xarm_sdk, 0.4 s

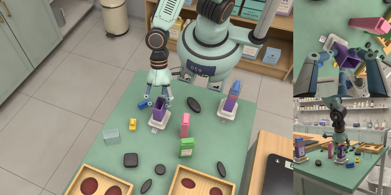R 405 -68 914, 39 20 -90, 92 3 40, 34, tips 0 -22 145, 23 14 146, -23 13 146. Camera 908 127 1678, -53 -27 -80, -40 92 -4
arm.set_servo_cartesian([405.2, -67.8, 914.0, 156.0, -10.1, 96.1])
arm.set_gripper_position(203)
arm.move_thumb(0.0, -21.8, 145.2)
arm.move_index(22.6, 13.8, 145.9)
arm.move_middle(-22.9, 13.5, 145.8)

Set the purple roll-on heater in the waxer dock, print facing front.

arm.set_servo_cartesian([404.7, -67.9, 911.2, 156.0, -10.1, 96.1])
arm.set_gripper_position(114)
arm.move_thumb(0.0, -12.7, 141.7)
arm.move_index(7.2, 8.8, 139.9)
arm.move_middle(-6.6, 7.5, 138.8)
